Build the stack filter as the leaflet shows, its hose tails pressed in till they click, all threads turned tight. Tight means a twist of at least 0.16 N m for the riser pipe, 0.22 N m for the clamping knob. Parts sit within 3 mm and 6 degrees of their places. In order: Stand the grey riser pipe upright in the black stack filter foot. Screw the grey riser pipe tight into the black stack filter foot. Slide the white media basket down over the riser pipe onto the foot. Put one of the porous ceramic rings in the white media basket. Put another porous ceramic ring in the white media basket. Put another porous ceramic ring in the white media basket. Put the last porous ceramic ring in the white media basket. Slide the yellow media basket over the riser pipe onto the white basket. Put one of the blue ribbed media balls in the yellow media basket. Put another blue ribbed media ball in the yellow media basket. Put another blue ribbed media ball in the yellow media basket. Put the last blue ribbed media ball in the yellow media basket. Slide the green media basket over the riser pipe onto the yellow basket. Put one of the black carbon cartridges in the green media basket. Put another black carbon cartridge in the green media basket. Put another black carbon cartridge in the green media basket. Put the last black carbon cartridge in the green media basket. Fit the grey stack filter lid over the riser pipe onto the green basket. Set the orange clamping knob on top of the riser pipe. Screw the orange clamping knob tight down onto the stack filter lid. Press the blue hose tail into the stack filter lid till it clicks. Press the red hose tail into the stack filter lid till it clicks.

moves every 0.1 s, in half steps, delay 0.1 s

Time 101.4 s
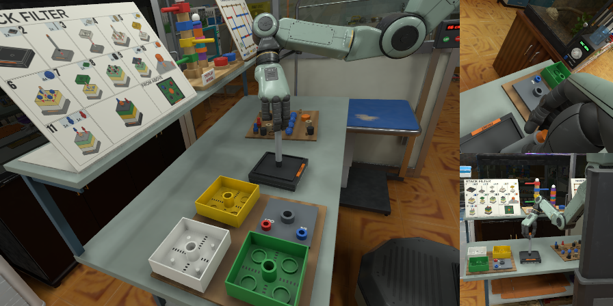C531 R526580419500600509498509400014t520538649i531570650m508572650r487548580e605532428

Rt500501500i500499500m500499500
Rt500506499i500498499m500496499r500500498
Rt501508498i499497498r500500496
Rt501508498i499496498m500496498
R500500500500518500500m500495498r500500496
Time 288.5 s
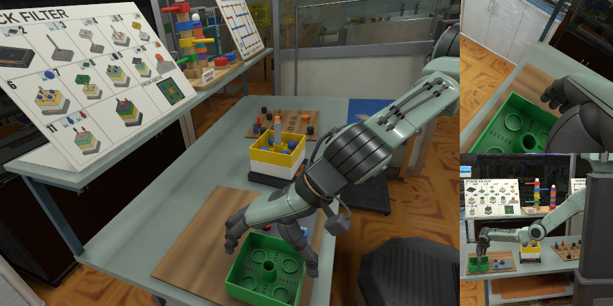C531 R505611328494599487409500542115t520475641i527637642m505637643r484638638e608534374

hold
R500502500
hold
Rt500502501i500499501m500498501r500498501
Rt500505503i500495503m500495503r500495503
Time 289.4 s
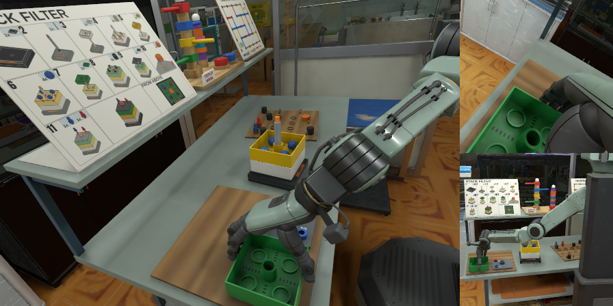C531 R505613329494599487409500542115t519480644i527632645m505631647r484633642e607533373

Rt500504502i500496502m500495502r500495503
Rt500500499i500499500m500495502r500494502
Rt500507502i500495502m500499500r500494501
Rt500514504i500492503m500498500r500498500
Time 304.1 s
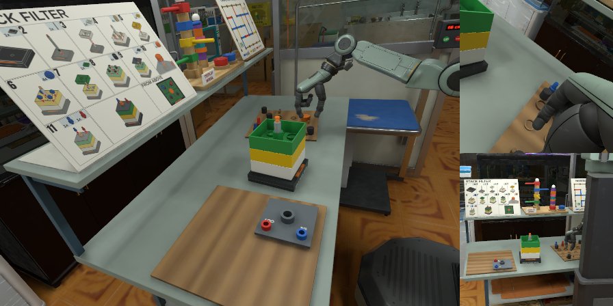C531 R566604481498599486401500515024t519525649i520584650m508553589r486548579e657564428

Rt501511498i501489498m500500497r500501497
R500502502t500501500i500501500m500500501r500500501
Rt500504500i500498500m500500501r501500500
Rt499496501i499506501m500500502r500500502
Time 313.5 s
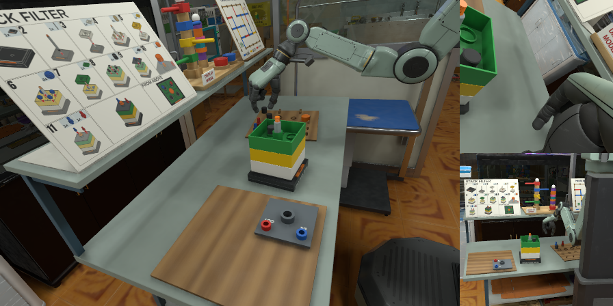C531 R520586471493598519405500467020t520529649i520584650m508552589r487548579e625553437

R496542580513498503500
R497550566511498504500
R499558543
R499556523505500503500
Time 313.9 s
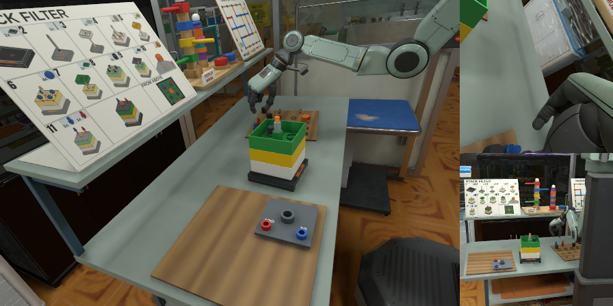C531 R519595489490596527406501465020t520529649i520584650m508552589r487548579e624551443

R500542508
R500528500
R500514498
hold
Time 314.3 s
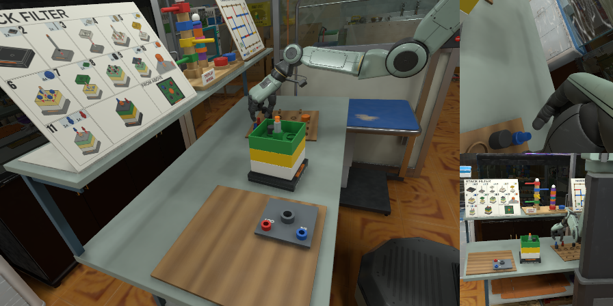C531 R519605492489595529406500465020t520529649i520584650m508552589r487548579e624551444

hold
hold
R504514491t500501500i500498500
R509528484
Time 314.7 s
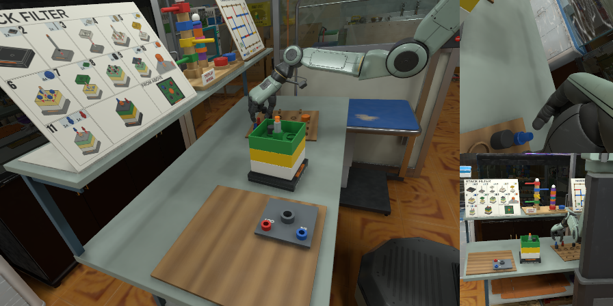C531 R519605492489595529406500465020t519529649i520584650m508552589r487548579e624551444

R509538484
R506538491
R503532495
R500524500
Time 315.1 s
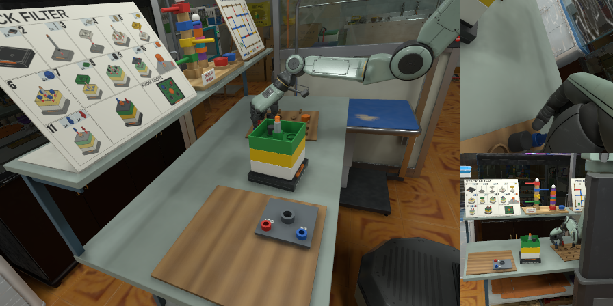C531 R521613489489595529406500465018t520530649i520583650m508552589r487548579e626552442

R500512500
hold
hold
R500500500t500501500i500497500
Rt500505500i501494500
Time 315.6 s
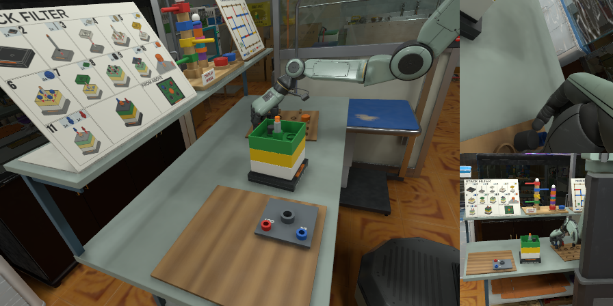C531 R521616489489595529406500465018t520530649i520583650m508552589r487548579e626552442

Ri501494500
Rt500505500i501494500
Rt500501500i500497500
Rt500503499i500495499
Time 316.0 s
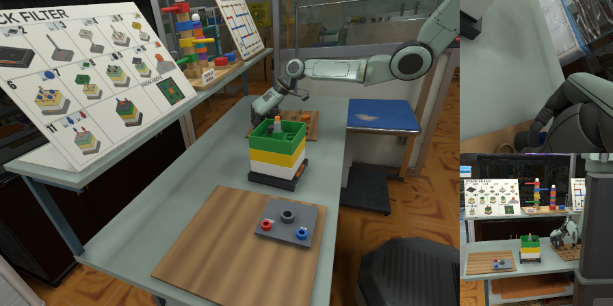C531 R521616489489595529406500465012t520534649i521577651m508552589r487548579e626552442

Rt500507498i500492497m500500496r500500497
Rr500500496
Rt500509498i501492498m500500496
Rt501509498m500500496r500500497
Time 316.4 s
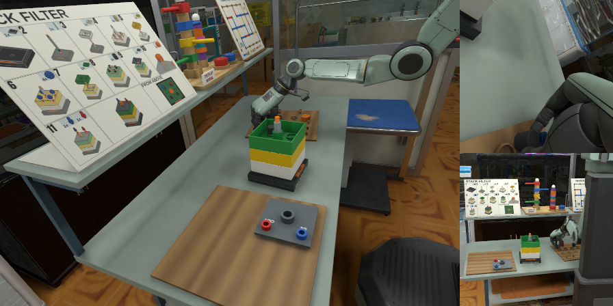C531 R521616489489595529406500465011t519534649i521576650m508553586r487548576e626552442

Rm500500496r500500497
Rm500500496r500500497
Rm500500496r500501497
R500496500m500500496r500501497
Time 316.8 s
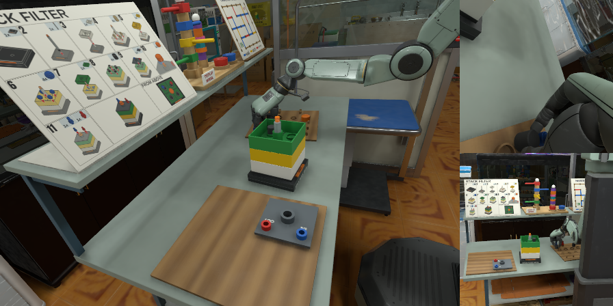C531 R521616489489595529406500465011t519535648i521576650m508553581r487549572e626552442

R500480500
R500460498m500501497r500501497
R501442494
R501432485
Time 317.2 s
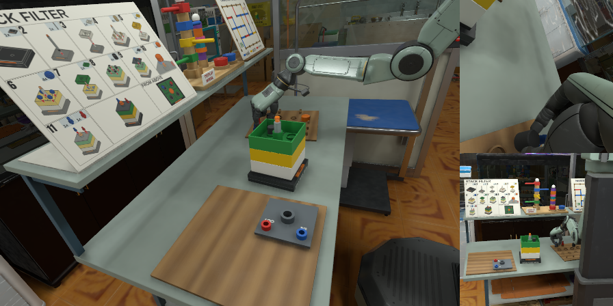C531 R521610489489595529406500465011t519535648i521576650m508553577r487550569e627552441

R502428471498500498500r500502499
R505428454
R505434436495502497500
R506440421495504497500
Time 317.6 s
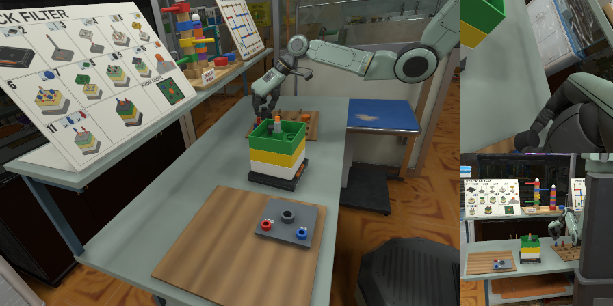C531 R522594481489595528406500465011t519535648i521576650m508554576r487552568e628554439

R508444412495504497500
R508446411
R508446409496502499500
R508448409493504497500
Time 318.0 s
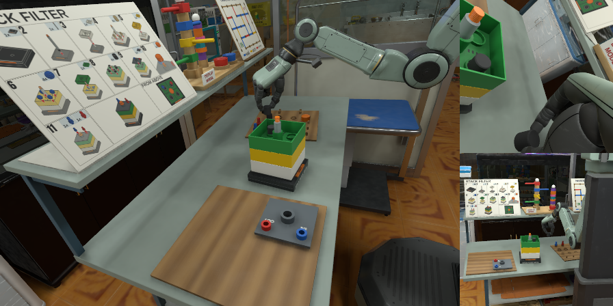C531 R523582462491596526405500468011t519535648i521576650m508554576r487552568e629556432

R508448409493504497500
R508446409495502497500
R508446409495502497500
R506448411495504497500
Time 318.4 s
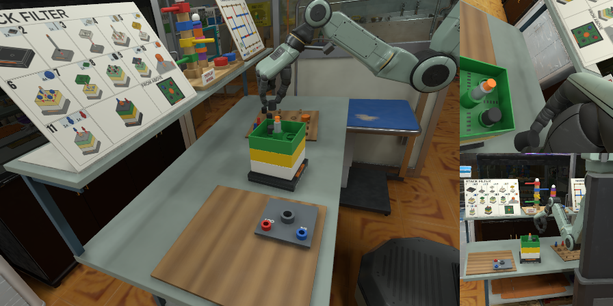C531 R525570442493597523405500470011t519535648i521576650m508554576r487552568e629557425

R508448409493504497500
R508452409
R507470415496502499500
R506492421496502499500
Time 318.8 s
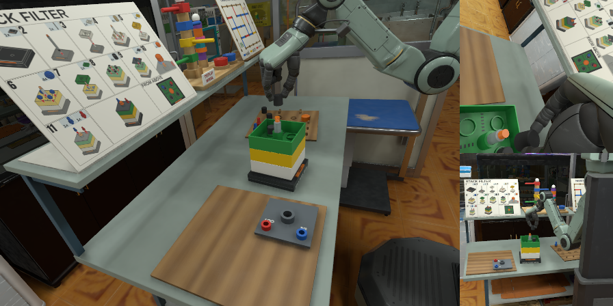C531 R526559422494598520404500473011t520535648i521576650m508554576r487552568e625556419

R506520438496502499500
R505546456496502499500
R503564475
R501570487
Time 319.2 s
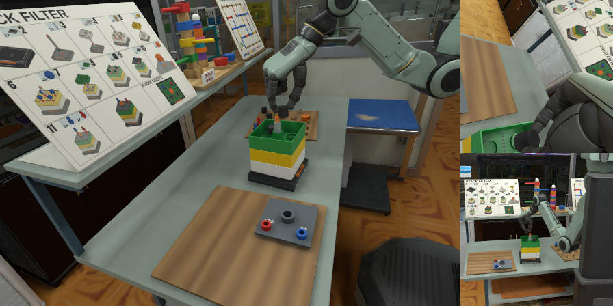C531 R527565409496598517403500475011t520535648i521576650m508554576r487552568e628557414

R501570496
R502564500
R500548502
R500530502
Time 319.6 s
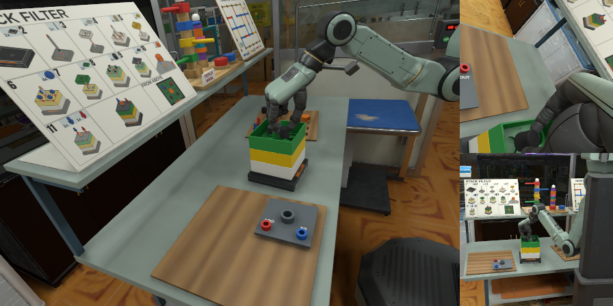C531 R528580408496598517403500475011t520535648i521576650m508554576r487552568e635560413

R500514500
hold
hold
hold
R502506500
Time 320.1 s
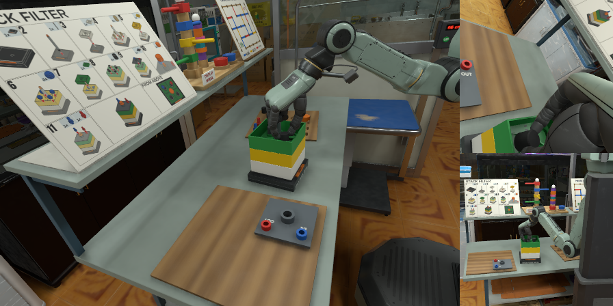C531 R527583408495598517403500474011t520535648i521576650m508554576r487552568e637560414

R502512500
R500514500
R498510502
R500506502
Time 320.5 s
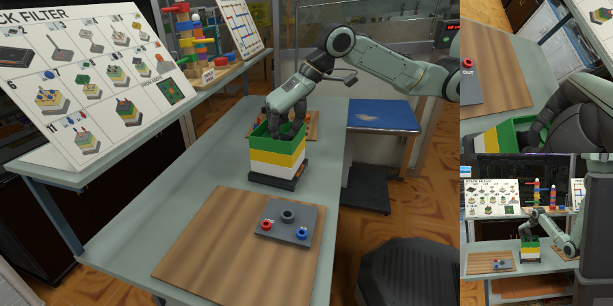C531 R527585408495598517403500474011t520535648i521576650m508554576r487552568e638561414

hold
hold
hold
Rt500504499i501496499
Rt501500500i500499500
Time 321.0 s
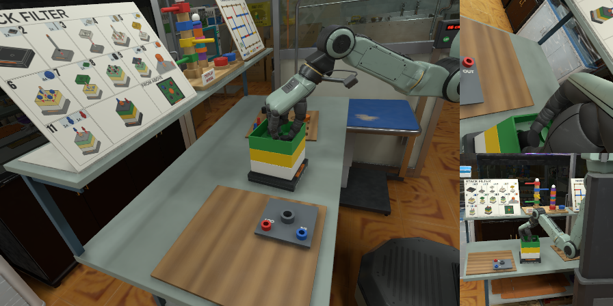C531 R528586409495598517403500474011t519535648i521576650m508554576r487552568e638561414

Rt500499500i500501500
hold
Rt500499500i500501500
Rt500499500i500501500
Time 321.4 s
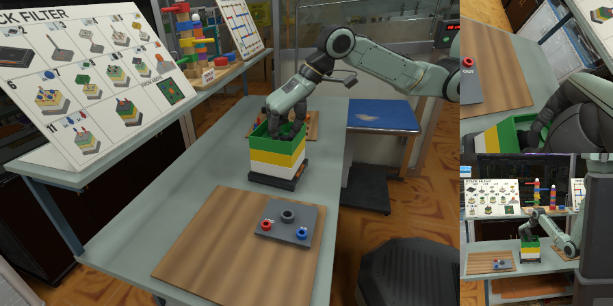C531 R528586409495598517403500474013t520533649i521577650m508554576r487552568e638561414

Rt500496500i500504500
Rt500497500i499504500
Ri499504500
Ri499504500
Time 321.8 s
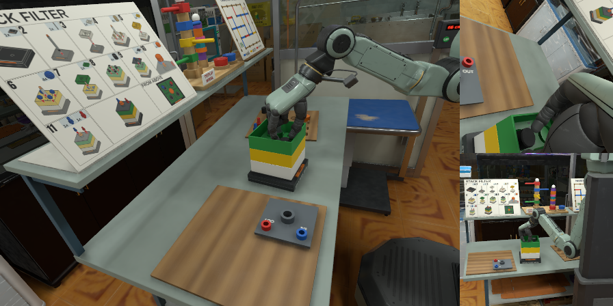C531 R528586409495598517403500474017t519531648i520579650m508554576r487552568e638561414

R500498498
R500494498t500498500
R500482500
R500468500m500500501r500500501
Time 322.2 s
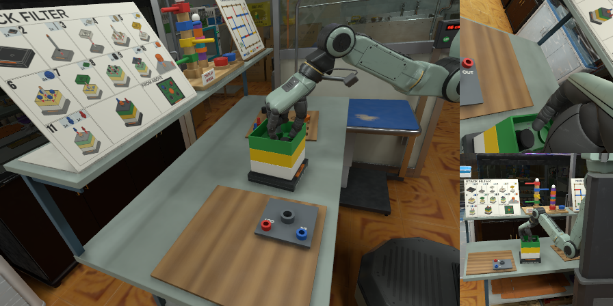C531 R528585408495598517403500474019t519530648i520582650m508554576r487552568e638561414

R499448504t500501500m500499506r500498505
R500428508t500502500i500499500m500500507r500497508
R500420520498504498500t500499500i500501500m500499505r500497508
R502426538498508498500t500499500m500500503r500499506
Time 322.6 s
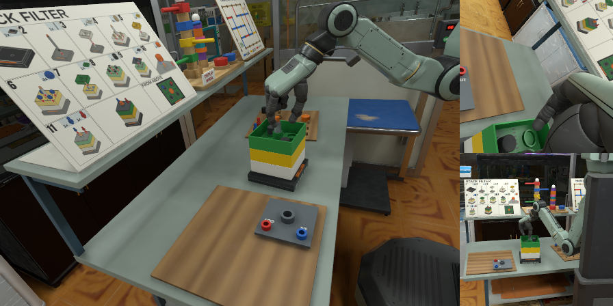C531 R528572410495598517403499475019t519530648i520583650m508553582r487549574e633559414

R502442561498510498500m500500503r500499504
R504462581495514497500
R505484593493516497500m500500503
R505502601494518499500m500500503r500500501
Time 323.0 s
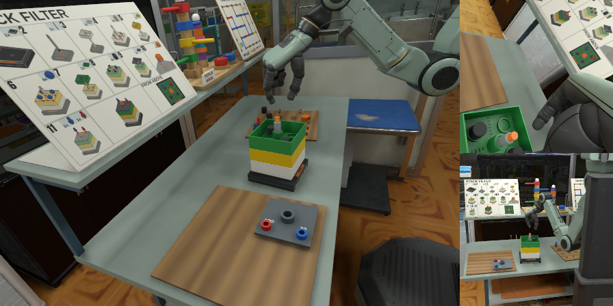C531 R529561424498599514401500484020t519529648i520584650m508553585r487548579e627556418

R505514603494518499500
R507516603494518499500m500500503
R507516603496518499500
R505518603496518499500
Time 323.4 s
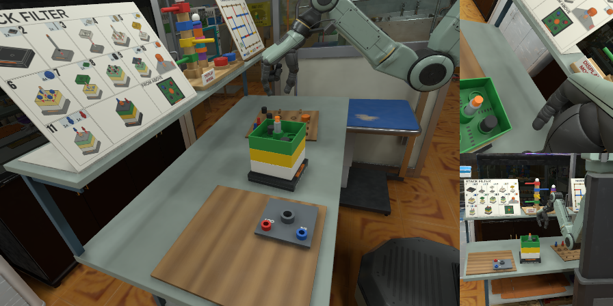C531 R530563447500600508400500497020t519529648i520584650m508552589r487548580e628556426

R505518603494520499500
R507518603494520501500
R506518601496518501500
R506518601496518501500
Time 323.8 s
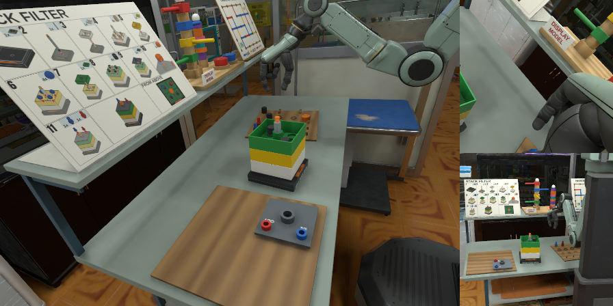C531 R532568472501600503401501513020t519529648i520584650m508552589r487548580e628554436

R507516603495518503500
R507516603495518503500
R507516603496518501500
R507518603496518501500
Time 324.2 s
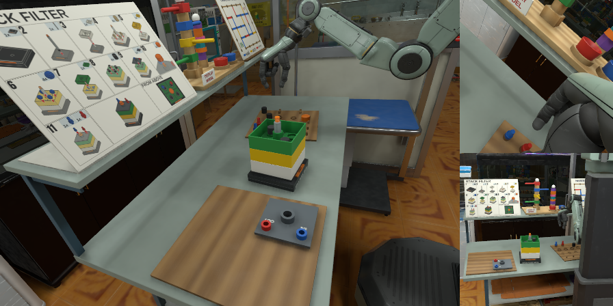C531 R534571491500600498403500525020t519529648i520584650m508552589r487548580e627552443

R506518601495518503500
R506518601495520503500
R507516603496520503500
R507516603496518503500
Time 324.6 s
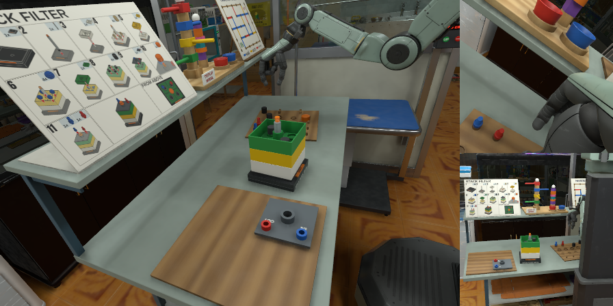C531 R536576517498600493408501540020t519529648i520584650m508552589r487548580e626546456

R507516603496518503500
R507518603497518505500
R505516595497518505500
R505514583498516502500
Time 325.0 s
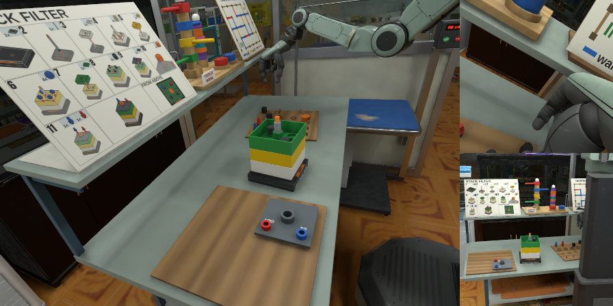C531 R537579536495599489413501550020t519529648i520584650m508552589r487548580e624540465

R503510563498512502500
R502506538500508502500
R500502518
R499500506
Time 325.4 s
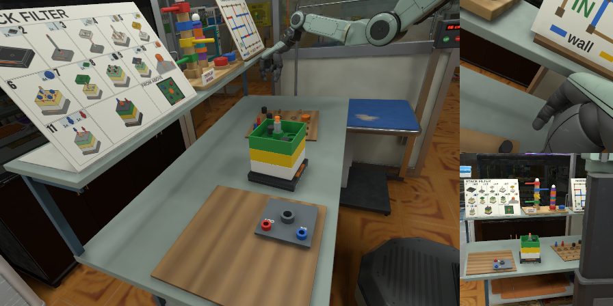C531 R538581548493599488418501557020t519529648i520584650m508552589r487548580e623533474

hold
hold
hold
hold
hold
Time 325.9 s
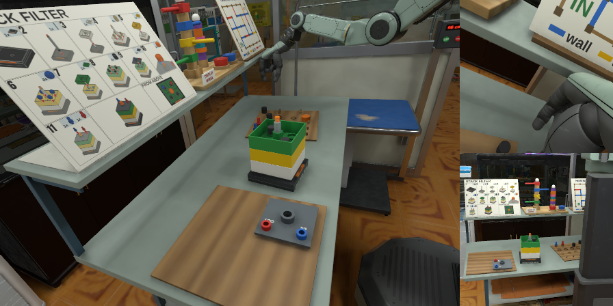C531 R538581549493599489418500557020t519529648i520584650m508552589r487548580e623532474

R500510500e500512500
R500524500e500526500
R500540500e502538500
R500550500e502542500
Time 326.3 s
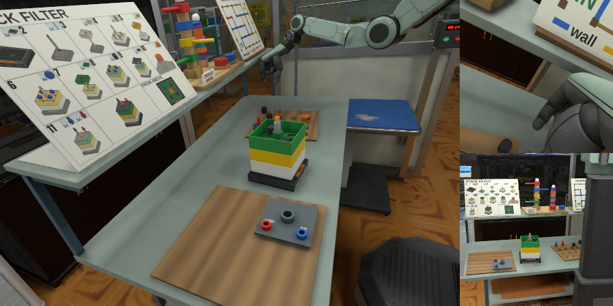C531 R538585549492599489418500557020t519529648i520584650m508552589r487548580e623535474

R500550500e502542500
R500544500e500542500
R500540500e500542500
R500540500e500542500
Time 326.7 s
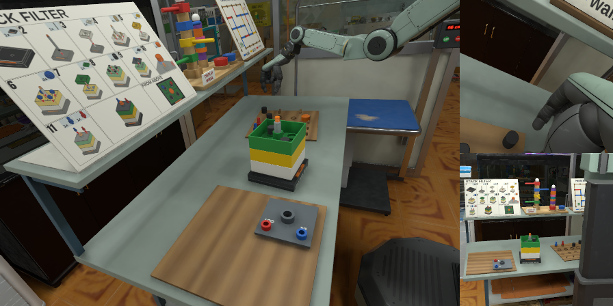C531 R538596549493599489418500557020t519529648i520584650m508552589r487548580e623544474

R500532500e500542500
R500516500e500530500
hold
hold
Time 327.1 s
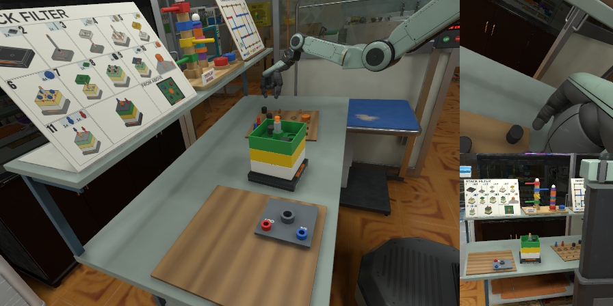C531 R538601549492599489418500557020t519529648i520584650m508552589r487548580e623553474

hold
hold
R491508504498500500500
R481514508
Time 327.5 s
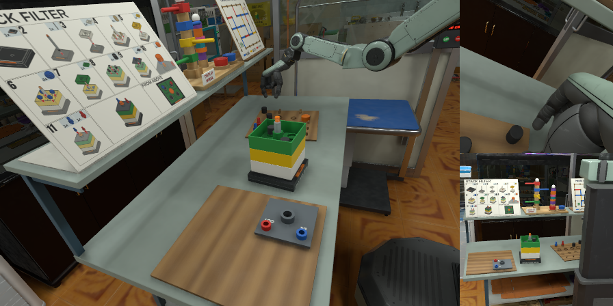C531 R538601549492599489418500557020t519529648i520584650m508552589r487548580e623553474

R474516512
R474518512
R479512508
R487508505
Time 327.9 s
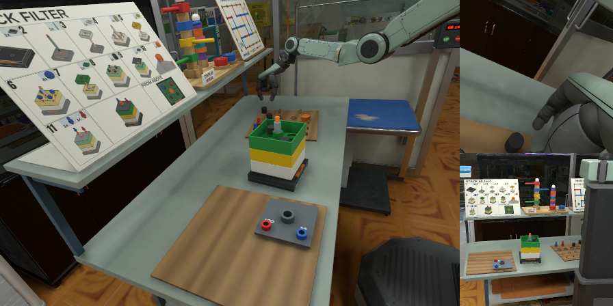C531 R533605551493599488418501557020t519529648i520584650m508552589r487548580e619547477

R493504504500502502500
hold
hold
hold
R494514493t500501500i500499500
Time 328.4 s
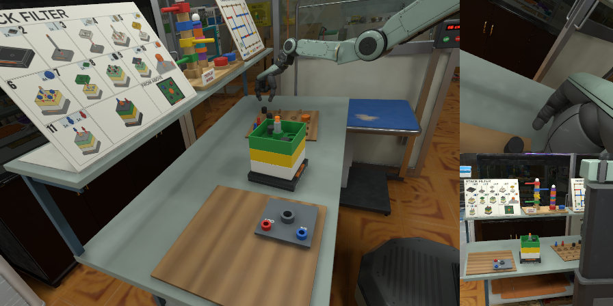C531 R531606552492599488418500557020t519529648i520584650m508552589r487548580e618544478

R489528486
R490538484
R494538491
R497532496
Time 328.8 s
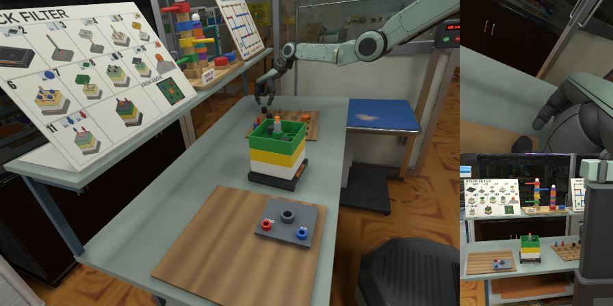C531 R530611550492599488418500557019t519530648i520583650m508552589r487548580e617545477

R498522498
R500512498
hold
hold
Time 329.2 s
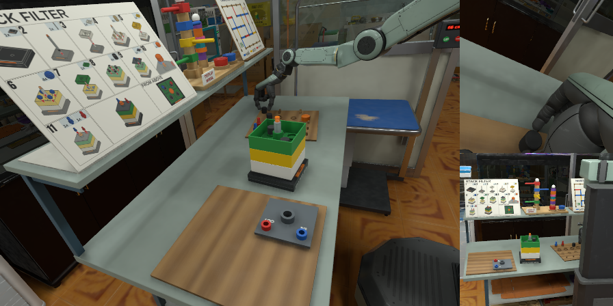C531 R529616549492599488418500557019t519530648i520583650m508552589r487548580e616544478

Ri500497500
Rt500504500i500494500
hold
Rt500504500i501494500
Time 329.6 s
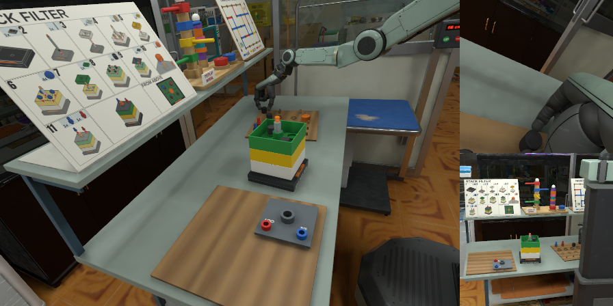C531 R529616549492599488418500557014t519533648i520579650m508552589r487548580e616544478

Rt500503500i501494500
Rt500499500i500498499
Rt500504499i500495498m500500499r500500499
R500502500t501508498i501493498m500499496r500500496
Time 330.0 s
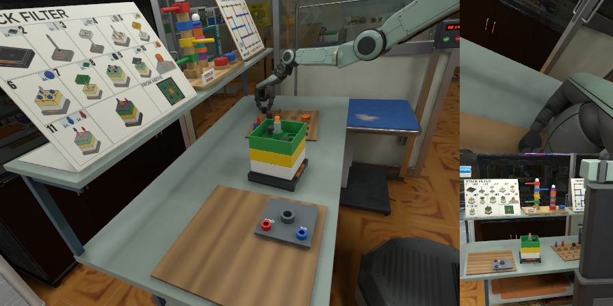C531 R529616549492599488418500557013t519532649i521576650m508553589r487548580e616544478

hold
Rm500500496r500500496
Ri501493498m500500496r500500497
Rm500500496r500500497
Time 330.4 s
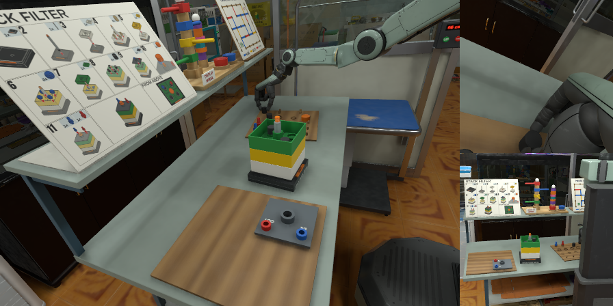C531 R529616549492599488418500557011t520534648i521575650m508552584r487548575e616544478

Rm500500496r500501497
R500496500m500500496r500501497
R502482500
R504468499m500500496r500501497
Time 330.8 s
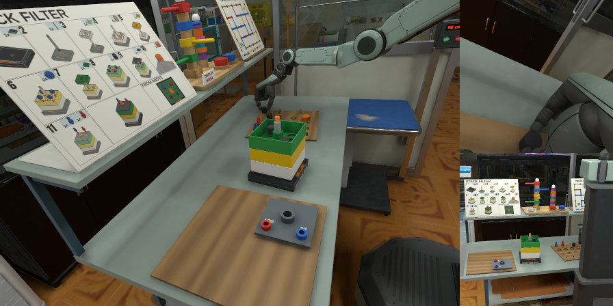C531 R529616549492599488418500557011t520534648i521575650m509552580r487549571e616544478

R517468492
R530474486
R534486485m500502499r500501498
R525492491
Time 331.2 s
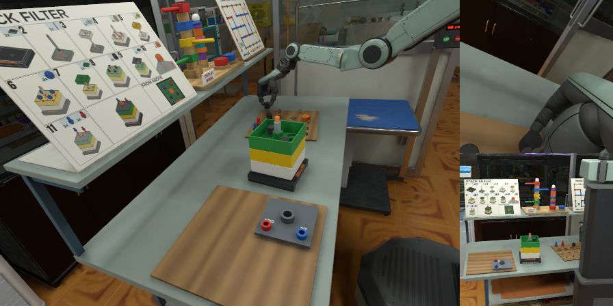C531 R534609547491599488418500557011t520534648i521575650m509553576r487550569e621552473

R513498495
hold
hold
hold
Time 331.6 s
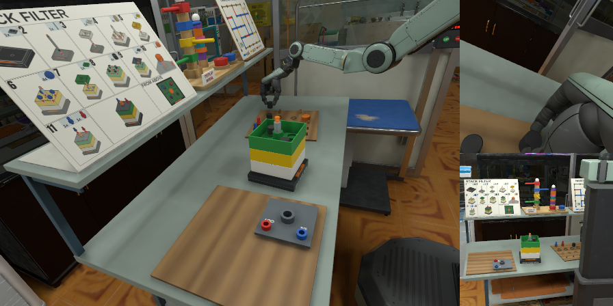C531 R536609546492599488418500557012t520534648i521575650m509554576r487551567e622554472

R500498500
R500492500e500492500
R500478500e500478500
R500464500e500464500
R500454498e500458500
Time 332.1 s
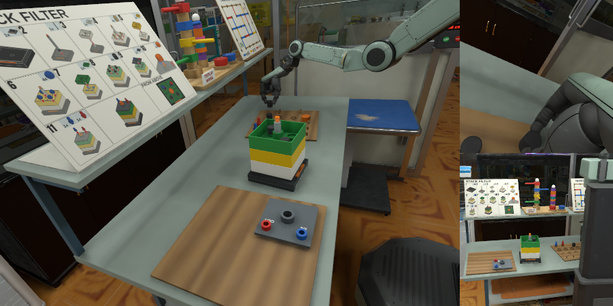C531 R536605546492599488418500557012t520534648i521575650m509554576r487551567e622549472

R502444498e500458500
R500450500e500458500
R500460500e498458500
R500460500e500458500
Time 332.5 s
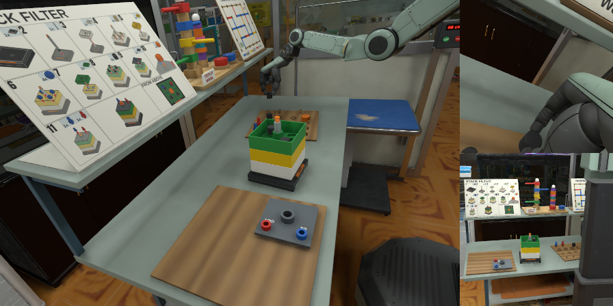C531 R536595546491599488418500557012t520534648i521575650m509554576r487551567e622542472

R500460500e500458500
R500460500e500458500
R500458500e500458500
R500460500e500460500
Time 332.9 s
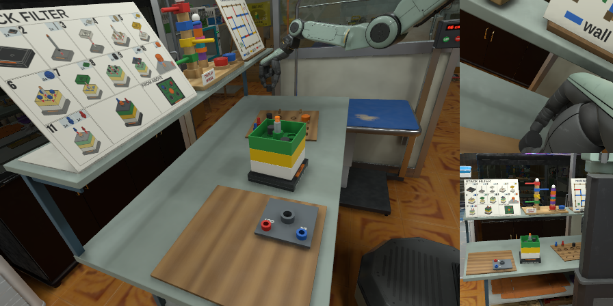C531 R536587546492599488418500557012t520534648i521575650m509554576r487551567e622533472

R500464500e500460500
R500474500e500460500
hold
hold
